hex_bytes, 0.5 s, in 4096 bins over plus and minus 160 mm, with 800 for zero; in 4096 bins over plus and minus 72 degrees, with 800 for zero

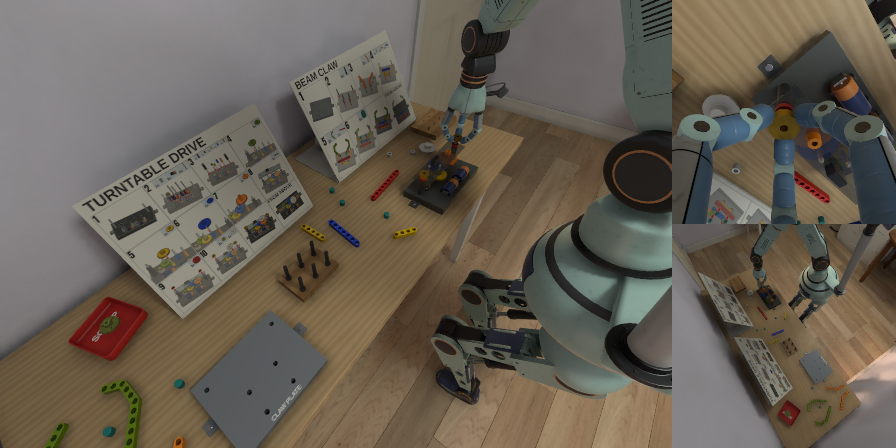R 306 529 754, 0 100 0, -36 0 -93, 20, tips 0 -18 146, 16 9 147, -16 9 146. Base. Camera 1355, -5 76 65, 100 6 0

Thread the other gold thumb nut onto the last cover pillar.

7FE80084C800800800F65800800800800800800800800800800800800
